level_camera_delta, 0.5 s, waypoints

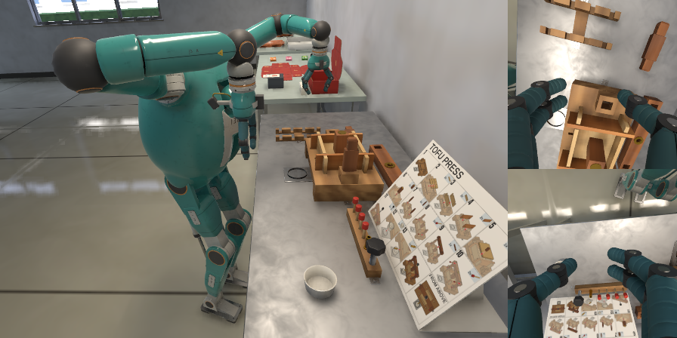R -33 347 694, 1 100 1, 9 -1 100, 36, tips 0 -27 145, 12 26 147, -12 26 147. L 250 401 1334, 0 99 11, 99 -1 13, 60, tips 0 39 146, 12 -38 147, -12 -38 147. Base. Camera 1418, -2 51 86, 100 5 0

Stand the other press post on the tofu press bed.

R500500500500500500501t500500500i500500500m500500500 L635630554532517500501t500500500i500501501m500501500
